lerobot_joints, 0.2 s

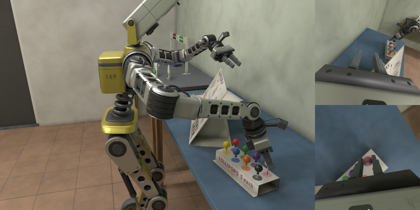R joints 75 77 -88 94 -108 56 -147, 496 -459 96, 42 -8 -90, -17 -99 1, 25. L joints 67 39 -49 109 -102 56 -3, 515 29 327, 46 -76 -45, -87 -49 -7, 34. Torso joints 416. Base. Camera 98 -1196 610, 3 93 -36, 100 -4 -2
{"right_j1.pos": 74.8, "right_j2.pos": 77.0, "right_j3.pos": -87.8, "right_j4.pos": 93.9, "right_j5.pos": -108.3, "right_j6.pos": 55.6, "right_j7.pos": -147.4, "right_grip.pos": 23, "left_j1.pos": 66.5, "left_j2.pos": 39.2, "left_j3.pos": -49.5, "left_j4.pos": 108.7, "left_j5.pos": -102.4, "left_j6.pos": 55.5, "left_j7.pos": -2.9, "left_grip.pos": 31, "t1.pos": 415.7, "forward.pos": 0.0, "left.pos": 0.0, "turn_left.pos": 0.0}

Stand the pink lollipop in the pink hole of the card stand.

{"right_j1.pos": 73.9, "right_j2.pos": 76.6, "right_j3.pos": -88.2, "right_j4.pos": 93.4, "right_j5.pos": -108.8, "right_j6.pos": 54.4, "right_j7.pos": -147.1, "right_grip.pos": 33, "left_j1.pos": 66.5, "left_j2.pos": 39.2, "left_j3.pos": -49.4, "left_j4.pos": 108.7, "left_j5.pos": -102.4, "left_j6.pos": 55.5, "left_j7.pos": -2.9, "left_grip.pos": 31, "t1.pos": 415.7, "forward.pos": -0.1, "left.pos": 0.0, "turn_left.pos": 0.0}
